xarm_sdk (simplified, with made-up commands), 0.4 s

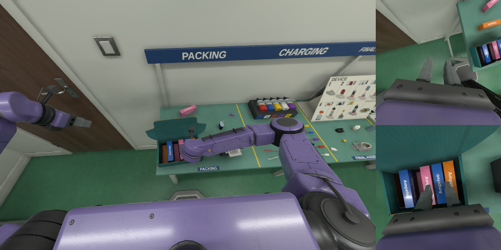R 392 -24 101, 45 4 -89, 9 -100 -1, 33. L 447 417 303, 39 -18 -91, -42 -91 0, 30. Base. Camera 120 -4 742, 54 -3 -84, -6 -100 0
right.set_servo_cartesian([392.1, -24.2, 100.8, -179.7, -26.7, 4.8])
right.set_gripper_position(299)
left.set_servo_cartesian([447.0, 417.4, 303.0, -179.7, -25.1, -25.0])
left.set_gripper_position(270)
base.move(0.0, 0.0, 0.0)

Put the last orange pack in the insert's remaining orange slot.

right.set_servo_cartesian([371.3, -26.1, 117.2, -179.8, -26.7, 4.8])
left.set_servo_cartesian([446.8, 417.5, 303.2, -179.7, -25.1, -25.1])
base.move(-0.1, 0.0, 0.0)
